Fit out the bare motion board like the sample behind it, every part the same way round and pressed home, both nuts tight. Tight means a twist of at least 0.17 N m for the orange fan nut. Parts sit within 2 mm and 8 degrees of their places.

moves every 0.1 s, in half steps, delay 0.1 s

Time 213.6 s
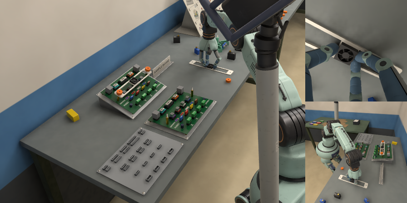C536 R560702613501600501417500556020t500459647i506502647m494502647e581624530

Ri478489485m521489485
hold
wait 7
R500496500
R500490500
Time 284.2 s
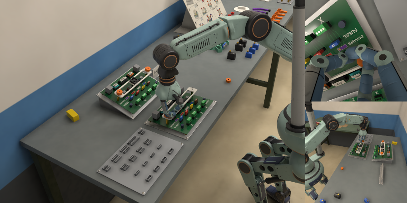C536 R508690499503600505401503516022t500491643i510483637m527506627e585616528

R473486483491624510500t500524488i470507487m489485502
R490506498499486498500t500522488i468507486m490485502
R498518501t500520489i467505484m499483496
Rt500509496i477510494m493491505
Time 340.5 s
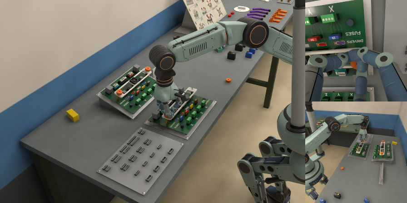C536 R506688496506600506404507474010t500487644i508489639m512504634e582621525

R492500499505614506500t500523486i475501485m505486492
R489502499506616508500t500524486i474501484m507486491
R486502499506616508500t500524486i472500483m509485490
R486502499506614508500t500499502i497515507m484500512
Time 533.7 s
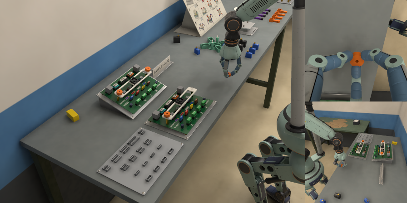C536 R578691574500600501554501416017t500485646i515509646m484509646e647578560

R430442454499462498500
R416454445497454500500
R411468439497452500500
R406478437497450500500
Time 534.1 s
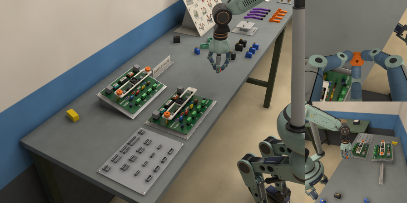C536 R562679564501600501576500435017t500485646i514509646m484509646e642579560

R402488435497450500500
R404498437496450501500
R413508442496452501500
R427518449496458501500
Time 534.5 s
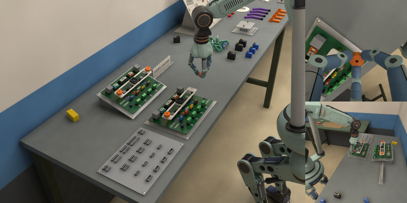C536 R541677550502600500595498469017t500485646i514509646m484509646e624584558

R451528466498472501500m530483477
R474532485498486501500
R491520495498494501500
hold
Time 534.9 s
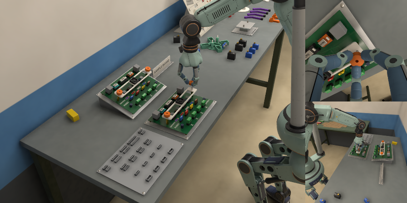C536 R532683543503600499599497487017t500485646i515509646m484509646e612590555

R500500500
hold
R500502500500498503500
R504504499501492504500
R509504498503488503500
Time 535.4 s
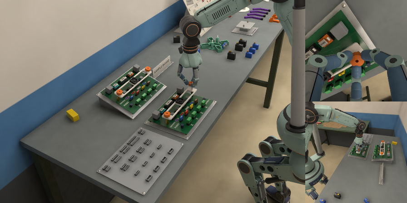C536 R532684543502600499599498488017t500485646i515509646m485510645e612590555

R506504498503492503500
hold
hold
hold
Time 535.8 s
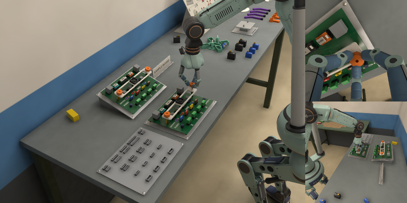C536 R533684543500600500600500493017t500485646i515509646m485510645e613589555

R500500500500496500500
R499500498499492498500
R499504498
R500508500
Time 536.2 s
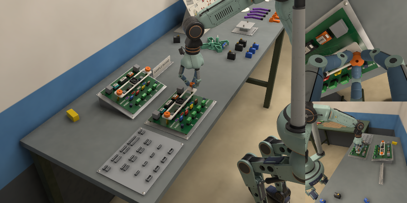C536 R533684543500600500600500495017t500485646i515509646m485510645e613589555

R501510502
R500510500
R500510500
R500508500
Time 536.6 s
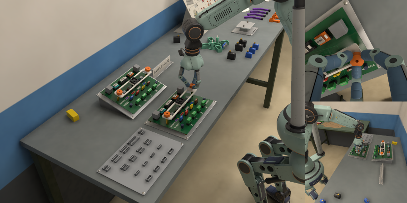C536 R533686543500600500600500497017t500485646i515509646m485510645e612590555

R498504501500508500500
R498500501500522500500
R498500501500560500500
R498500501500598500500t500522487
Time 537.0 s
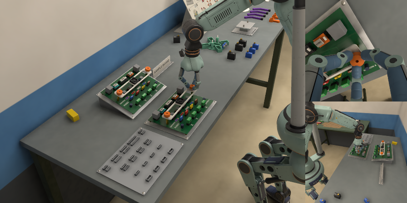C536 R533687543500600499600500492017t500485645i515509646m485510645e612590555

R498500501502616499500
R497500500502620499500
R497500500500620500500
R497500500500618500500
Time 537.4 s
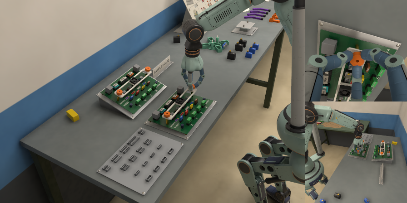C536 R533687543500600500562500421017t500485646i516508646m486511645e612590555

R497500500500620500500
R497500500500620500500i467485477m527480479
R497500500500620500500
R496500498500620500500
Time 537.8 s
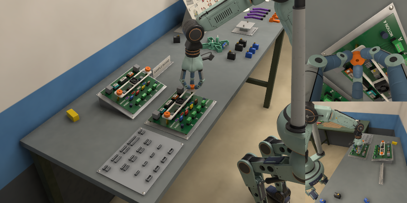C536 R533687543500600500478500403017t500485646i517507646m487511645e612590555

R496500498500618500500i466487476m525480479
R494500499498618501500
R496500501498620501500
R496500501500622500500
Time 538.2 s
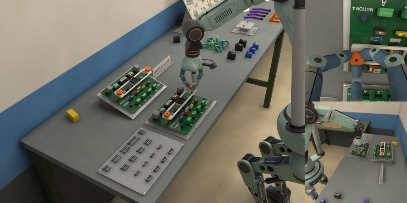C536 R533687543500600500410500455017t500483646i516507646m486508645e612590555

R496500501500620500500
R496500501500620500500
R494500502500618500500
R494500502500620500500
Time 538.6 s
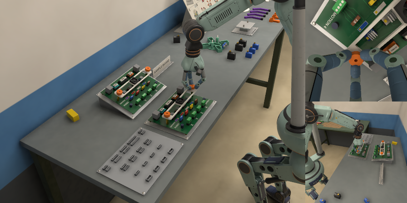C536 R533687542500600500409500543017t500483646i515508645m485507645e612590555

R497500503500620500500t501525485i470486478m529485479
R497500503500620500500t501525485i472485479m530486479
R498500504502620499500
R498500504502620499500i473483479m532487478
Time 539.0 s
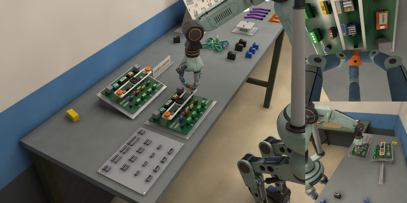C536 R533687542500600499476501597017t500483646i512509645m482506645e612590555

R498500501500618500500
R498500501500620500500
R498500501502620499500
R498500501502610499500i473482479m532486478
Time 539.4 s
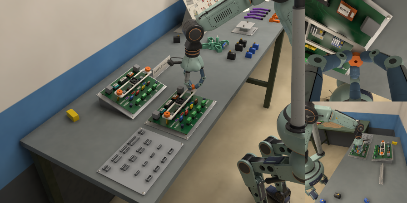C536 R533687543500600499552501586017t500484646i512509645m483507645e612590555

R498500501500570500500
R498500501500526500500
hold
hold
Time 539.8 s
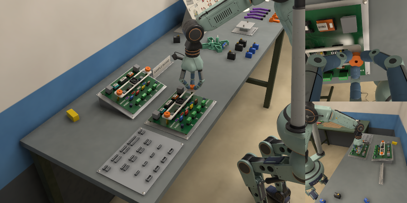C536 R533687543500600500593500537017t500484645i513509645m483508645e612590555

Rt500512494i485490491m517492491
R497500500500498500500t500499500i499500500m501500500
R497500500500494500500t500498500i502501500m498501500
R498500501500484500500t500496500i503501500m497502500
R500500500501446502500t500496500i503501500
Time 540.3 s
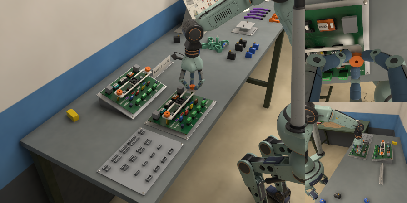C536 R533687543500600500591500541022t500482646i515511646m481509646e612590555

R500500500501408502500m499501500
R500500500500388500500m499501500
R500500500498384501500t500499500i502501500
R500500500498384501500t500498500i503501500m500501500
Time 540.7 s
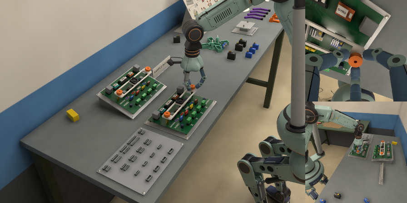C536 R533687543500600500545500589028t500479646i517512646m479511646e612590555

R500500500500384500500t500497500
R500502500500386500500t500497501
R500500500500384500500i502500501m500501501
R500500500500384503500
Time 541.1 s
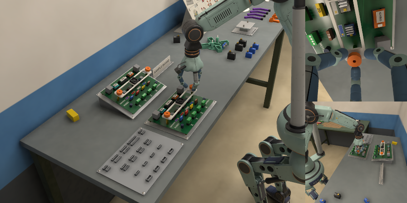C536 R533687543500600500461500592032t500476646i520512646m479511646e612590555

R500500500500384503500
R500500500500386500500
R500500500500384500500
R500500500500386500500
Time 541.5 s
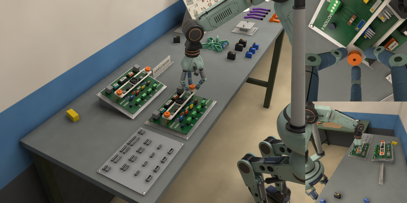C536 R533687543500600500408500539033t500475647i521512647m479512647e612590555

R502500499500384500500
R502500499500384500500
R500500500501384502500
R500500500500386503500
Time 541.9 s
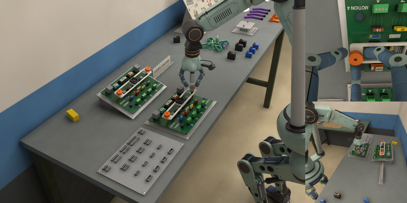C536 R533687543500600500416500445033t500475647i521512647m479512647e612590555

R500500500498386501500
R500500500500386500500
R500500500501384502500
R500500500501384502500
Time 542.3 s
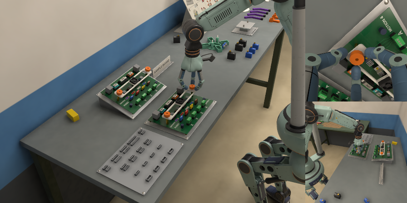C536 R533687543500600500476500403033t500475647i521512647m479512647e612590555

R500500500500384500500
R500502500500384500500
R500502500500386500500
R500500500500384503500
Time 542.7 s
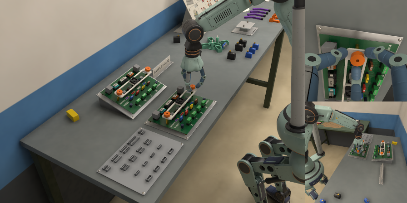C536 R533688543500600500568500427033t500475647i521512647m479512647e612590555

R500498500500394503500
R501498502500434500500
R500500500500476500500
R500502500500496500500
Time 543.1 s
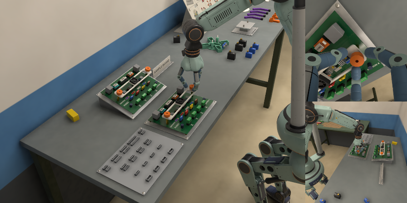C536 R533687543500600500598500480033t500475647i521512647m479512647e612590555

hold
hold
R502500499500502500500t500505500i495497500m505497500
hold
R502498499500502500500t500505500i495497500m505497500
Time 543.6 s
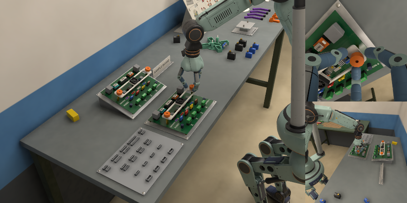C536 R533688543500600500598500480032t500476647i521512647m479512647e612590555

R502498499500504500500t500505500i495497500m505497500
R500500500500510500500t500505500i494497499m505497499
R500500500500522500500t500501500i497499499m502499499
R500502500500558500500t500510495i485492492m514492492
